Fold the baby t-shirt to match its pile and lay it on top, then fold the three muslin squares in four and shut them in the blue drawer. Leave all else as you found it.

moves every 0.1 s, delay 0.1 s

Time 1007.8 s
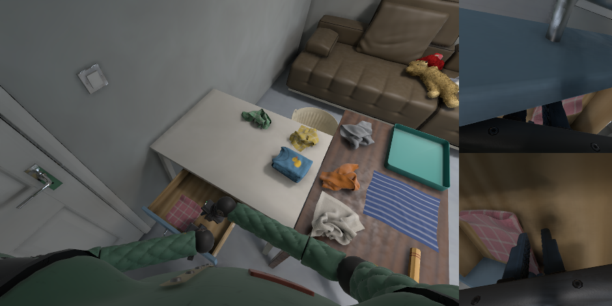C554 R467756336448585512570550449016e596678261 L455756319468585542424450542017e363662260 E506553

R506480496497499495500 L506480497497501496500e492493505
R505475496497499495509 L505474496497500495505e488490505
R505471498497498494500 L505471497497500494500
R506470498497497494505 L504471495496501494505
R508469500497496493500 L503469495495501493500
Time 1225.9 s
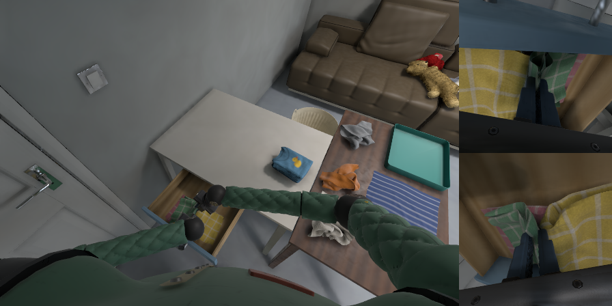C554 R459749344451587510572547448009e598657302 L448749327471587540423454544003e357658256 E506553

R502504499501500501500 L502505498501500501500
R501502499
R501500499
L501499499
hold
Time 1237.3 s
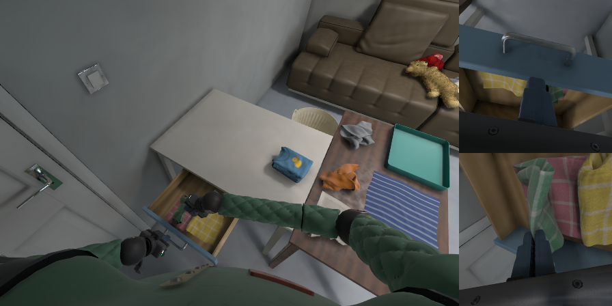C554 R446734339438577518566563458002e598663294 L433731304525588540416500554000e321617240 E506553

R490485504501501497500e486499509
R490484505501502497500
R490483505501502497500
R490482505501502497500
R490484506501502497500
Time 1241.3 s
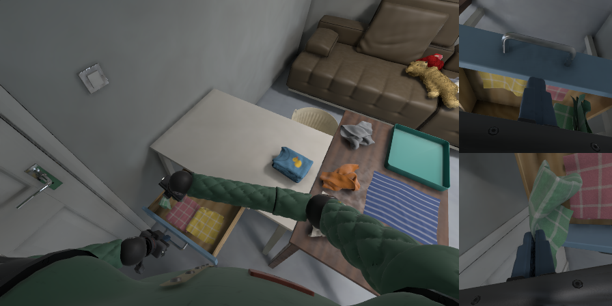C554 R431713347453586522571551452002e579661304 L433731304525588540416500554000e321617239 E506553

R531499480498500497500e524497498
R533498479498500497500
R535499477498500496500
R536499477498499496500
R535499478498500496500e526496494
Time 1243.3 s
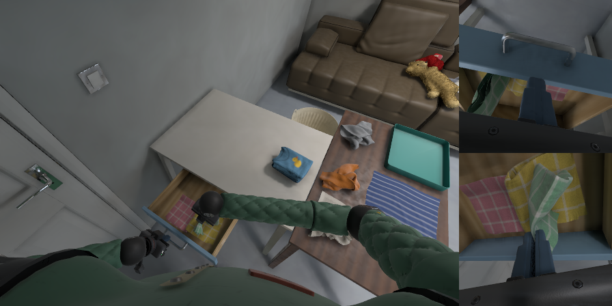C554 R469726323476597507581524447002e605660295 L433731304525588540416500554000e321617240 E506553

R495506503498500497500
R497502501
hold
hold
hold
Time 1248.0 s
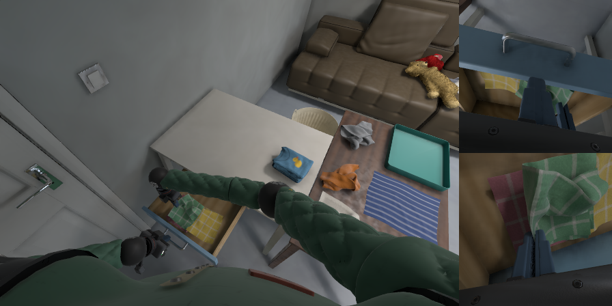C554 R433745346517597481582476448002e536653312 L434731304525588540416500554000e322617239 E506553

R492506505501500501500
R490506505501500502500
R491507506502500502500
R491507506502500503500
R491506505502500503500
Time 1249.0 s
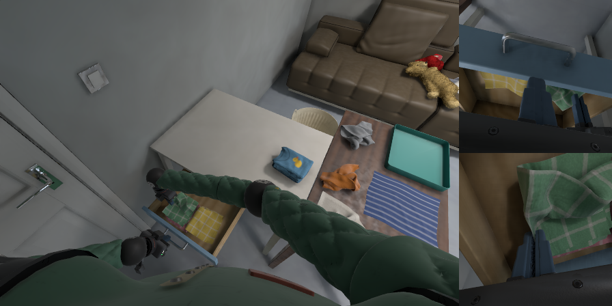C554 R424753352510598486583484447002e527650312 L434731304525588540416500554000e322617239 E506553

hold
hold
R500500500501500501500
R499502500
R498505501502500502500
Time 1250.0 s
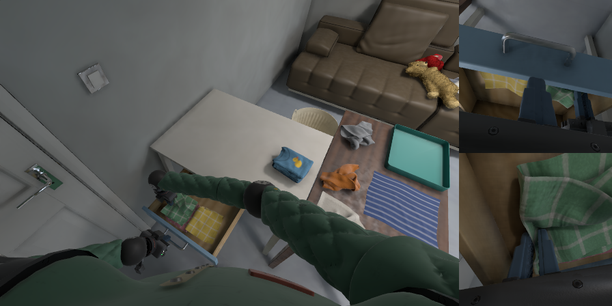C554 R422757353504599489584491446012e526651312 L434731304525588540416500554000e322618239 E506553

hold
R501498499
hold
R501498499500500501507
R501498499501500502500
R500497499502500503500
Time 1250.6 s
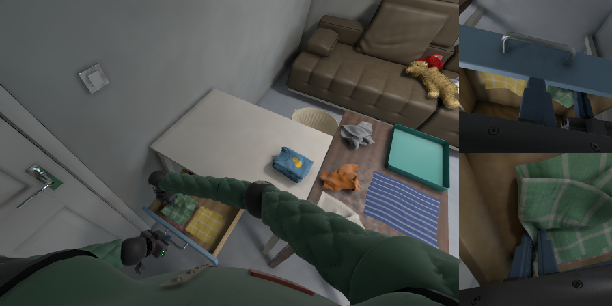C554 R422757353503599490584492446007e527651312 L434731304525588540416500554000e322618239 E506553

R498496500503500504500
R497495501503500505500
R497495502503500505500
R497493502503501505500
R497490501503501505500
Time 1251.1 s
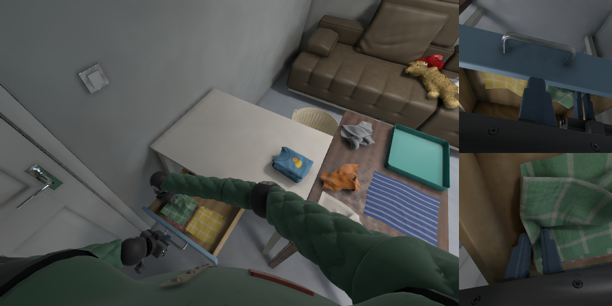C554 R421756354496600495584500446014e531652312 L434731304525588540416500554000e322618239 E506553

R500487500503500505500
R502483499502500504500
R502479498502500503500
R502479498502500503500
R503481498502500503503
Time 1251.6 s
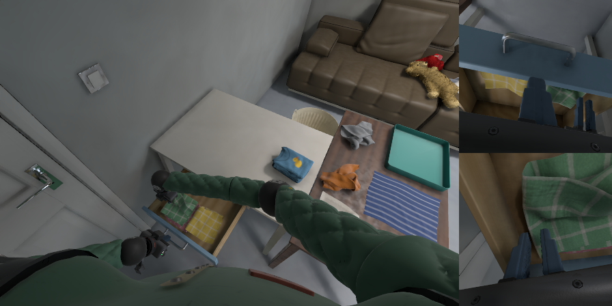C554 R420748354488599500584510446014e541653314 L434731304525588540416500554000e322618239 E506553

R506483497502500503500
R511484496502500503504
R517485494502500503500
R522486493502500503500
R526487491502500503500
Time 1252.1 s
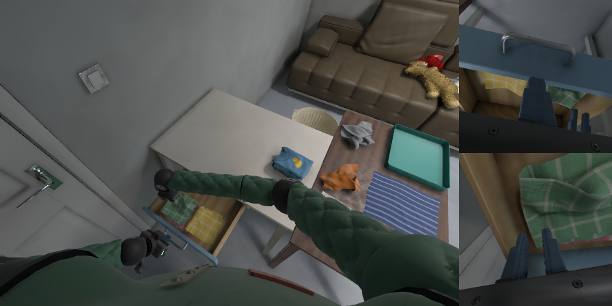C554 R425741352483599503583516446018e551653315 L434731304525588540416500554000e322617239 E506553

R528487491502500503500
R529488491501500503500
R529488491501500503503
R527490491501500502500
R523491492501500502500
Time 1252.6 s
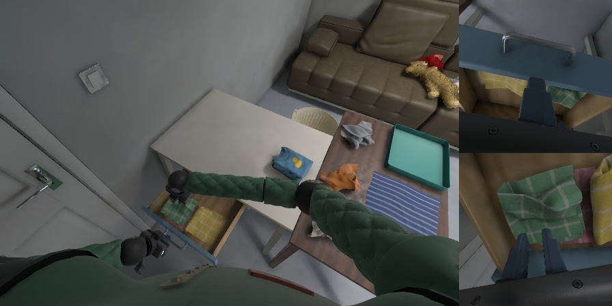C554 R439734348478597506582522447018e570654314 L433731304525588540416500554000e322617239 E506553

R517494494
R512496497
R505497498
hold
hold
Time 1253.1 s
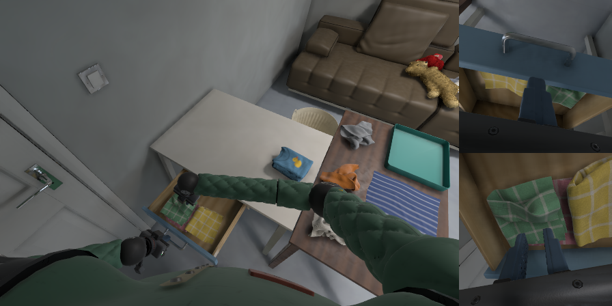C554 R446732346476597507581524447021e580654312 L433731304525588540416500554000e321617239 E506553

hold
R502499499501499500500
R502499499501498500500
R501499499501496499500e496495507
R500500499502494499503
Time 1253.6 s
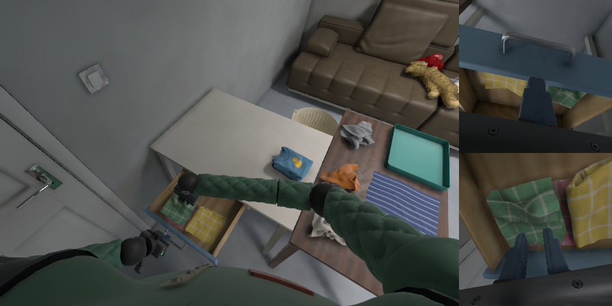C554 R447732346476597507582524449021e580654313 L433731304525588540416500554000e321617239 E506553

R500500500502492498500
R501501499502490497500
R500501499502489497500
R501502498503487497500
R500501499503486497500
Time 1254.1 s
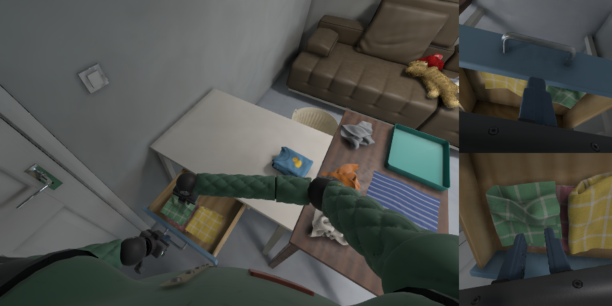C554 R446733346479598507590522463024e578651317 L433731304525588540416500554000e321617239 E506553

R500502499503485496500
R500502499503484496503
R501503499503483496500e489487514
R501503499502482496500
R501502500502482496500
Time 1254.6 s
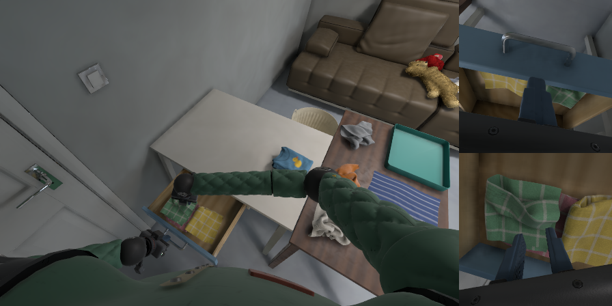C554 R446735346485599508599516494027e574644324 L433731304525588540416500554000e321617239 E506553

R500503498502482496500
R500503499503482496500
R501504499502482495503
R501503500502482496500
R500503499501483496500
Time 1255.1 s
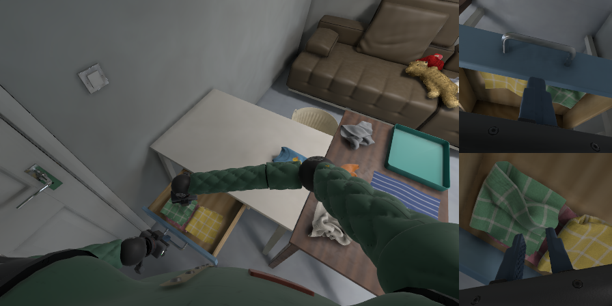C554 R446738346490599507597508524027e570640328 L433731304525588540416500554000e321617239 E506553

R501504498501484496500
R501504499501484497500
R501504499501485497500
R501504499501487497500
R500504499501488498500e488493506
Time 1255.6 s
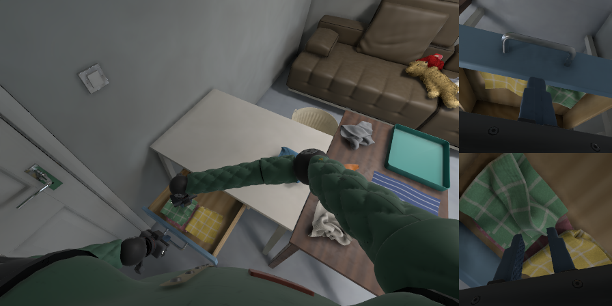C554 R446741346495600507584501554030e564635333 L433731304525588540416500554000e322617239 E506553

R501504499501490499500
R500503499500491499500
R501505498500492499500
R501506499500493500500
R501506499500494500500
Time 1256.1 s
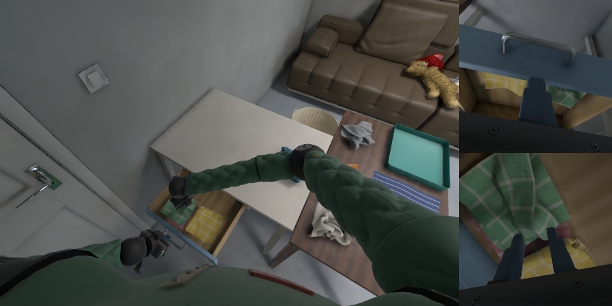C554 R446744346496600507573499568030e562633334 L433731304525588540416500554000e322617239 E506553

R501506499500495500500
R501505499501496500500
R501504499
R500501499500499500500
hold
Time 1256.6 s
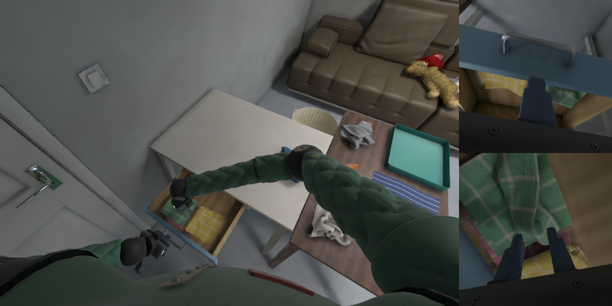C554 R446747346495600507568498573030e561634334 L433731304525588540416500554000e322617239 E506553

hold
hold
R501501499
R500505499
R499508499
R499510500
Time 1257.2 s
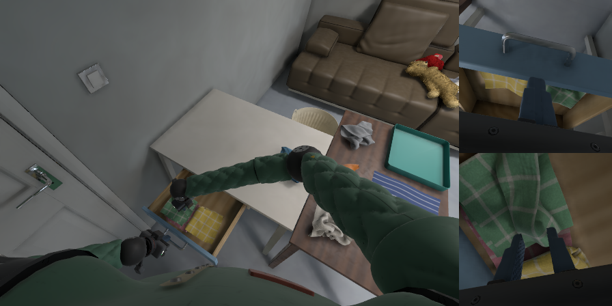C554 R446749346495600506568498573030e560634333 L433731304525588540416500554000e322617239 E506553

R499508500
R499506500
hold
R500500499
R501499499500500500490
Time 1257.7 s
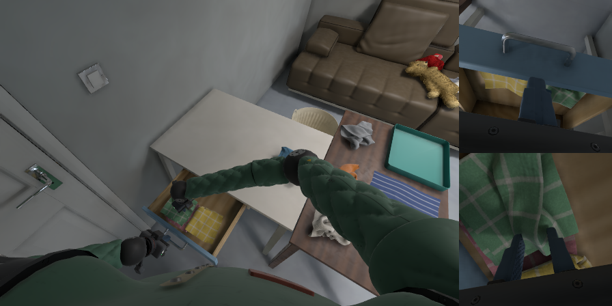C554 R445753346495600506568498573030e558636332 L433731304525588540416500554000e322617239 E506553

R501499499500500500490
R501498499500500500490
R500498499501500500496
R500498499501500500492
R501499499500500500490
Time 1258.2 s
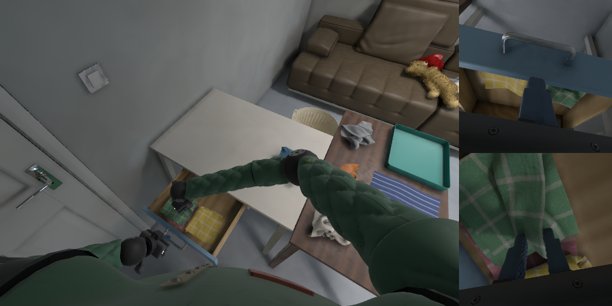C554 R445753346496600507568498573022e558637332 L433731304525588540416500554000e322617239 E506553

R501499499500500500490
hold
R501498499500500500494
R501498499500500500494
hold
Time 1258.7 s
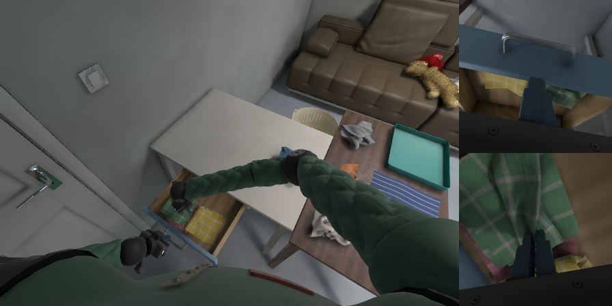C554 R445753346496600507568498573002e558637332 L433731304525588540416500554000e322617239 E506553

R500499499500500500495
hold
R501498499
hold
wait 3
R501497501500499500500
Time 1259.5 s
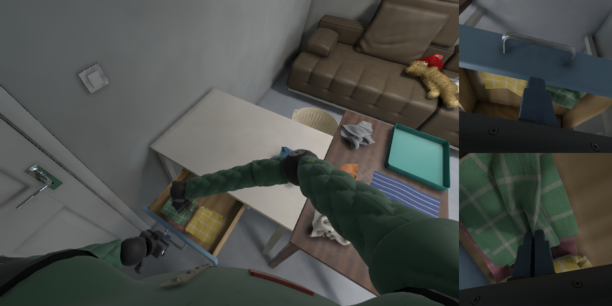C554 R445753346496600507568498573002e558637332 L433731304525588540416500554000e322617239 E506553

R502495502500498500500
R504493504500497500500
R505492506500497500500
R505492507501497500500
R505494507501496500500
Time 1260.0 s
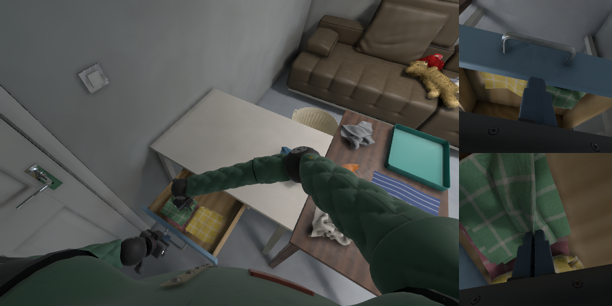C554 R447750349496600507564498576002e559634334 L433731304525588540416500554000e322617239 E506553

R506497506501496499500
R506499506501496499500
R506499506501495498500
R506500507502495498500
R506500507503495498500
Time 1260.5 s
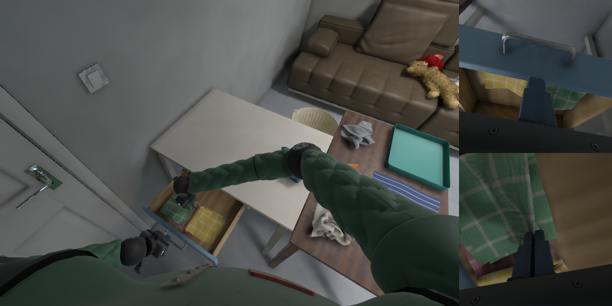C554 R450750353498600508558495581002e560632335 L433731304525588540416500554000e322617239 E506553

R506501506503496497500
R506500506502496497500
R505500505502496498500
R504500504502497498500
R503500502
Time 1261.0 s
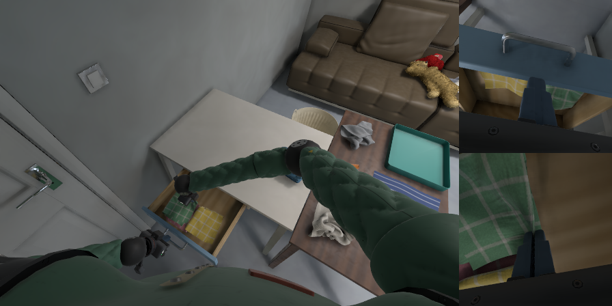C554 R452751356501599512551489585002e558630336 L433731304525588540416500554000e322617239 E506553

hold
hold
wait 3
R501500499499500501500
R501501499498501502500
R501503499496503503500
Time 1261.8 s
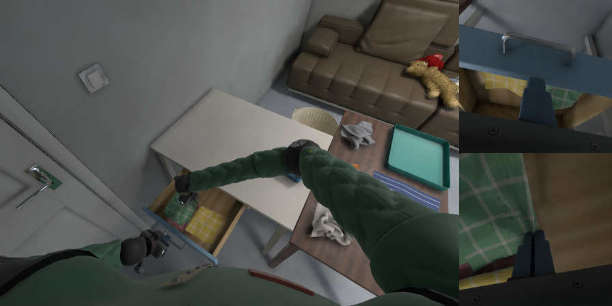C554 R452752356501599511552490585002e558630336 L433731304525588540416500554000e322617239 E506553

R500505499495504504500
R500505499495505504500
R500503499495505503500
R500501499495505503500
R500500498496505503500
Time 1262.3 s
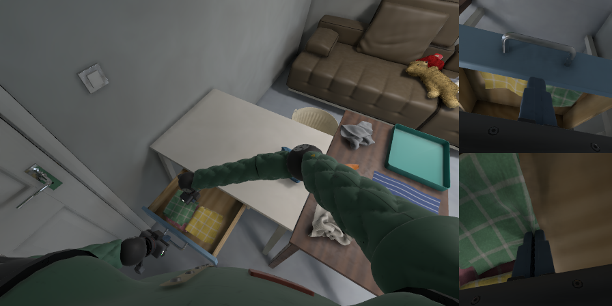C554 R452755356495600502559502580002e561634334 L433731304525588540416500554000e322617239 E506553

R500500498497506503500
R500499497497507502500
R499498497497507502500
R499499498497506501500
R500499498497504501500
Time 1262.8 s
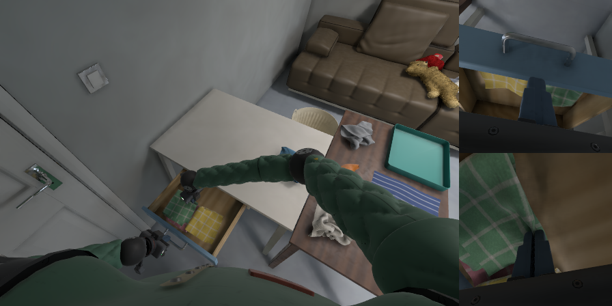C554 R452755355491600497567508573002e563636332 L433731304525588540416500554000e321617239 E506553

R500499498498503501500e495500499
hold
hold
hold
hold
hold
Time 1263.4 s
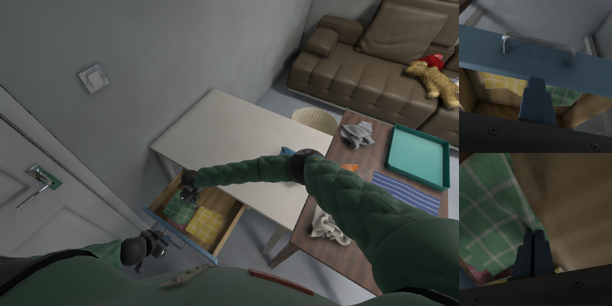C554 R451755355491599495570510571002e563636332 L433731304525588540416500554000e322617239 E506553

R501498498
R502497498
R503496497501499500500
R504496497
R504496496501499500500
R505496496501498500500
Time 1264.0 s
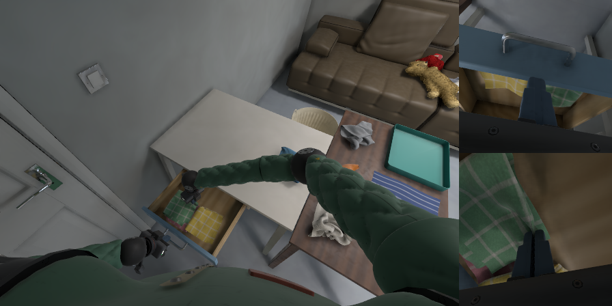C554 R452754354491599496569509571002e564636332 L433731304525588540416500554000e322617239 E506553

R505496497
R505496497500499499500
R504496497
hold
hold
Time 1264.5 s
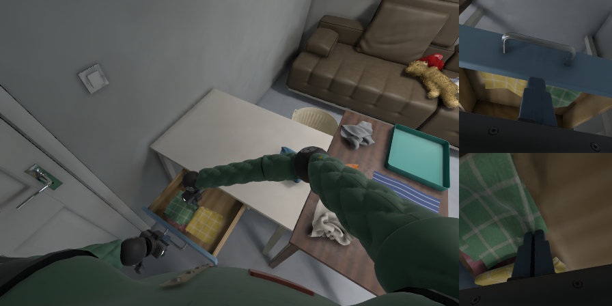C554 R454753353492600496568508573002e566635333 L433731304525588540416500554000e322617239 E506553

R501498498
hold
hold
R500499502503498499500
R500499504505497498500
R500499505506497497500
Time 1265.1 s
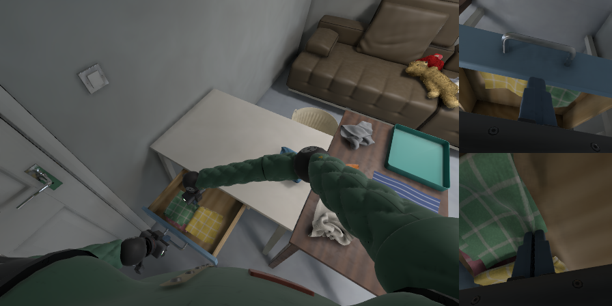C554 R454753353492600498567507574002e566634333 L433731304525588540416500554000e321617239 E506553

R501500504507497496510
R501499503506498497507
R501498501503499498513
R502498500502500498500
R502498500502500498500
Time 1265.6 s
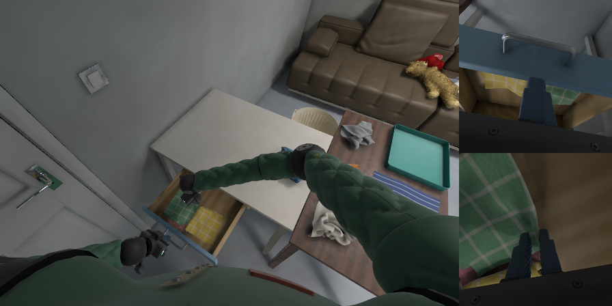C554 R455753355498600507564496577008e563633334 L433731304525588540416500554000e322617239 E506553

R503498502503500499500
R504498504503500499500
R505498507504500498500
R506498509504499497500
R507498509504499497500
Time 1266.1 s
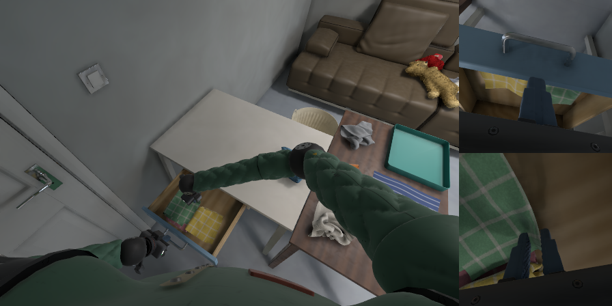C554 R456753357501599512564491576015e562632335 L433731304525588540416500554000e322617239 E506553

R507498508503499498500
R505498506503500498500
R504498504502500499500
R503493501
R503487499
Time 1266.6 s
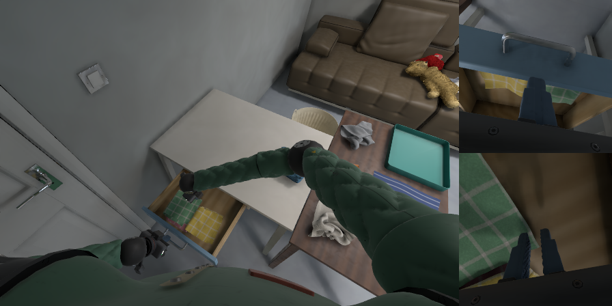C554 R459753362504598517562484577015e562630336 L433731304525588540416500554000e322617239 E506553

R502479498500500501500
R503472497500500502503
R504466497
R505464496499500502500e513482511
R506465497499499502500
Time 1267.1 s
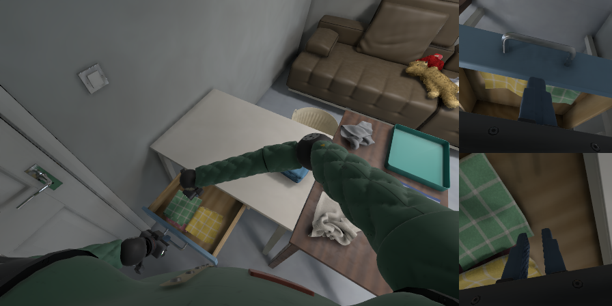C554 R460740361502598517563485577018e570623341 L433731304525588540416500554000e322617239 E506553

R507466496499499502504
R511468496499500502500
R515469496499501503504
R524468498499501503500
R532467497498501503504
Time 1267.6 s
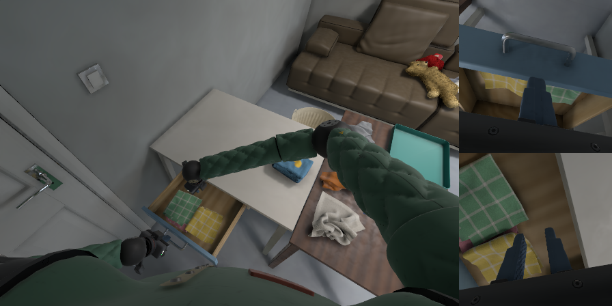C554 R464724359498599516563489577026e579616344 L433731303526588540416500554000e322617239 E506553

R538466498498501504500e543478501
R541467499498501504503e547475499
R545467500498502504500
R545468499498502504504
R545470500498502504500
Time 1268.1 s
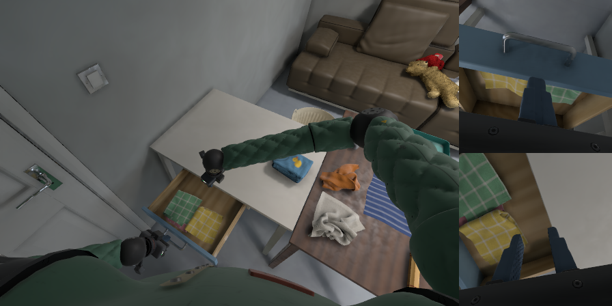C554 R483707359492599513565496576033e604604343 L433731303525588540416500554000e321617239 E506553

R543473500498501503500e544478488
R537476500498501503500e537479489
R532480500498501503503e531483489
R523486500
R515490499499501501500
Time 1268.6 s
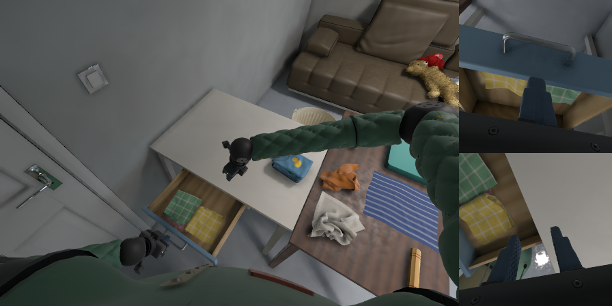C554 R504694359486598510567502574040e627593336 L432731304525588540416500554000e320617239 E506553

R507495499
hold
hold
hold
L501503500
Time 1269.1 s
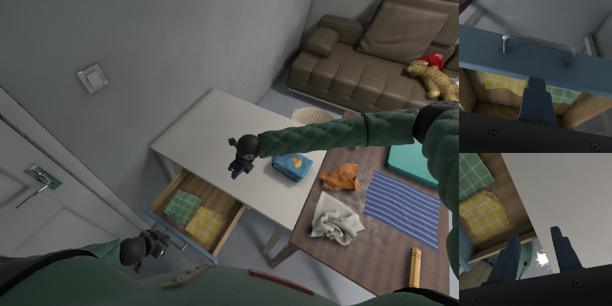C554 R508692359485598509568503573040e631591334 L432731304525588540416500554000e320617239 E506553

L502507500
L503514501
L503518502
L504521504501500500500
L503521504
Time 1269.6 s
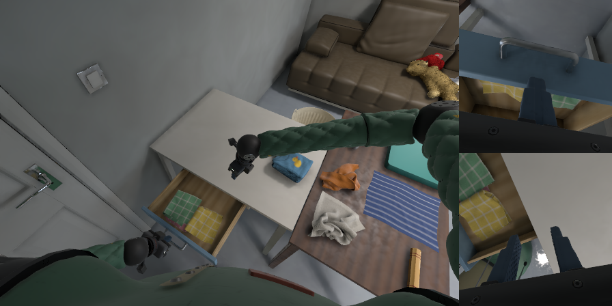C554 R508692359485598509568503573040e631591334 L433738305525588540416500554000e324623238 E506553

L504518504501500499500
L503512504
L503506502
hold
hold
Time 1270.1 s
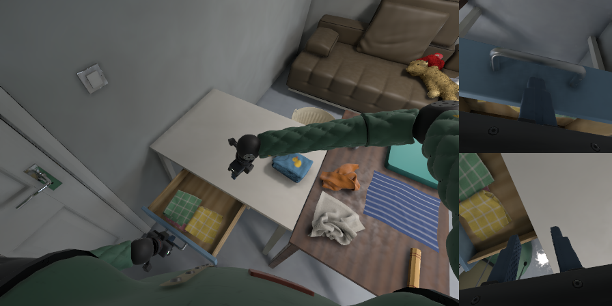C554 R508692359485598509568503573040e631591334 L435746307526587541416500554000e327628237 E506553

L500499499
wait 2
L502500501501500500500
L503501504e503504506
L504501505501500500500e503504507
L505500506501500499500e504505506
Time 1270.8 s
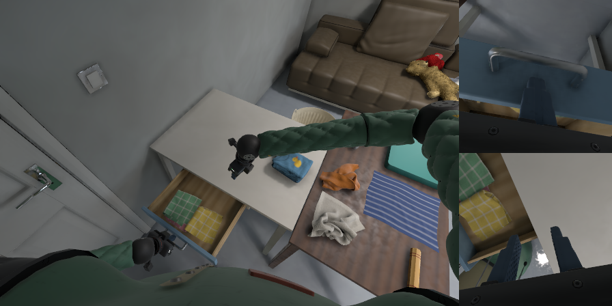C554 R508692359485598509568503573040e631591334 L435747309526587542416500554000e328629238 E506553

L507499507501500499500e505506505
L508499510502500499500e505508506
L511499515
L512499516502500499500
L514498519502500499500
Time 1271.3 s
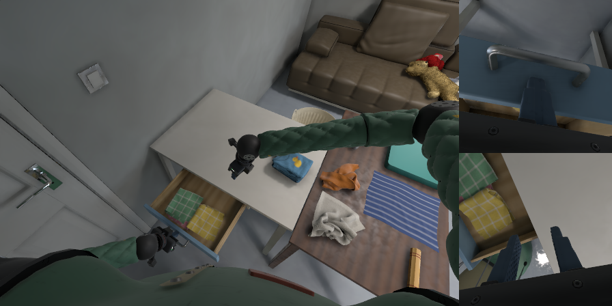C554 R508692360485598509568503573040e632591334 L438747313527586543416500554000e329631240 E506553

L515498520503500498500
L516498523
L516498523502500498500
L517498525503500498500
L518498526
